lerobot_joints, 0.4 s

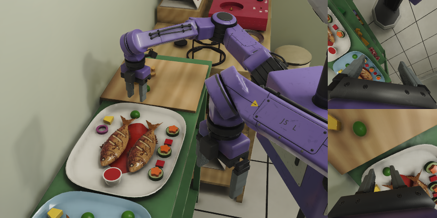R joints 140 79 43 101 -46 -111 6, 462 -452 73, 1 0 -100, -73 68 0, 42. L joints 155 41 62 111 -4 -114 119, 370 141 265, 0 0 -100, -37 93 0, 94. Torso joints 770. Base. Camera 589 638 844, -16 -78 -61, -98 21 0
{"right_j1.pos": 140.4, "right_j2.pos": 79.4, "right_j3.pos": 42.9, "right_j4.pos": 100.6, "right_j5.pos": -45.6, "right_j6.pos": -110.6, "right_j7.pos": 6.4, "right_grip.pos": 45, "left_j1.pos": 155.0, "left_j2.pos": 40.7, "left_j3.pos": 61.7, "left_j4.pos": 111.4, "left_j5.pos": -3.5, "left_j6.pos": -113.6, "left_j7.pos": 118.7, "left_grip.pos": 100, "t1.pos": 769.7, "forward.pos": 0.0, "left.pos": 0.0, "turn_left.pos": 0.0}

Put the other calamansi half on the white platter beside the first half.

{"right_j1.pos": 146.3, "right_j2.pos": 92.0, "right_j3.pos": 43.5, "right_j4.pos": 95.6, "right_j5.pos": -47.3, "right_j6.pos": -124.4, "right_j7.pos": 3.2, "right_grip.pos": 45, "left_j1.pos": 155.0, "left_j2.pos": 40.8, "left_j3.pos": 61.7, "left_j4.pos": 111.3, "left_j5.pos": -3.6, "left_j6.pos": -113.6, "left_j7.pos": 118.7, "left_grip.pos": 100, "t1.pos": 769.7, "forward.pos": 0.0, "left.pos": 0.0, "turn_left.pos": 0.0}
